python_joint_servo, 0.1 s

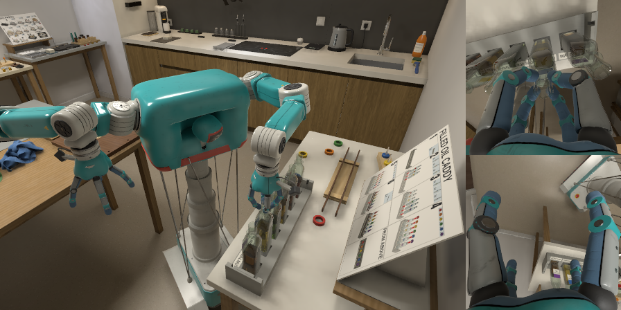R joints 76 100 -52 122 114 -99 -46, 332 -392 1140, 0 0 -100, 0 100 0, 126, tips 0 -73 123, 72 0 123, 0 72 123, -72 0 123. L joints 103 17 -80 55 -77 90 31, 524 -5 1062, 0 1 -100, 89 -46 0, 18, tips 0 16 123, 17 0 122, 0 -15 122, -15 0 123. Torso joints 472. Base. Camera 974 -358 1627, -72 40 -57, 50 87 -2
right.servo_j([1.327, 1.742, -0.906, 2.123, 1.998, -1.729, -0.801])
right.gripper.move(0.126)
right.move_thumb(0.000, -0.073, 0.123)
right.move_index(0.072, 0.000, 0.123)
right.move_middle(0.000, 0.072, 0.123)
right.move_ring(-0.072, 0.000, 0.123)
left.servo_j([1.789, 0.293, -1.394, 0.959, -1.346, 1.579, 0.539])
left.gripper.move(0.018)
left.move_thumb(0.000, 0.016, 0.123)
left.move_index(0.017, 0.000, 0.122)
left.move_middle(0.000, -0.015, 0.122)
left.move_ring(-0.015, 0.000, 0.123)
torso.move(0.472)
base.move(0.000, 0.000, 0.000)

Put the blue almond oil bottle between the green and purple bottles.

right.servo_j([1.327, 1.743, -0.906, 2.124, 1.999, -1.728, -0.800])
left.servo_j([1.770, 0.290, -1.403, 0.970, -1.356, 1.558, 0.545])
left.gripper.move(0.003)
left.move_thumb(0.000, -0.001, 0.112)
left.move_index(-0.007, 0.002, 0.108)
left.move_middle(0.000, 0.008, 0.108)
left.move_ring(0.009, 0.002, 0.108)
